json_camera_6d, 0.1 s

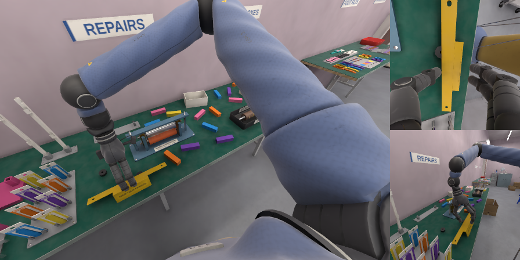R -267 189 580, 17 87 45, 49 32 -81, 63, tips 0 -43 177, 15 42 178, -15 42 178. Base. Camera 1371, 0 -71 -71
{"arm": {"position": [-0.267, 0.189, 0.580], "rotation": [0.854, -0.362, 0.374, 0.491, 0.322, -0.810], "gripper": 0.063, "thumb": [0.000, -0.043, 0.177], "index": [0.015, 0.042, 0.178], "middle": [-0.015, 0.042, 0.178]}, "base": [0.000, 0.000, 0.000]}

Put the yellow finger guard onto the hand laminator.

{"arm": {"position": [-0.267, 0.194, 0.586], "rotation": [0.854, -0.362, 0.374, 0.491, 0.322, -0.810], "gripper": 0.063, "thumb": [0.000, -0.043, 0.177], "index": [0.015, 0.042, 0.178], "middle": [-0.015, 0.042, 0.178]}, "base": [0.000, 0.000, 0.000]}
